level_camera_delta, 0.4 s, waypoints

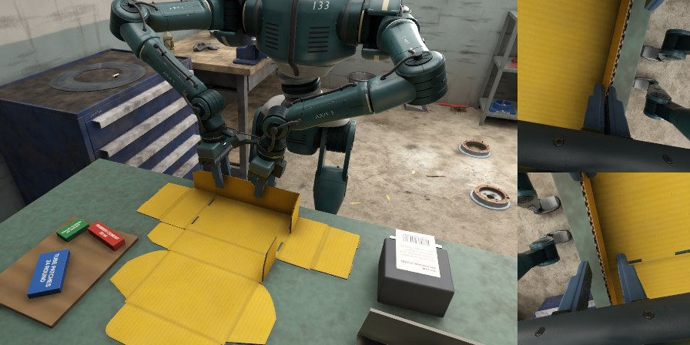R -96 533 784, 12 99 -6, -40 0 -92, 31. L 0 542 740, -19 98 9, 41 0 91, 3. Base. Camera 592, 0 55 84, 100 0 0

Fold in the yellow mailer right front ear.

R433495503506502514507 L500509499500500500498 B500500500
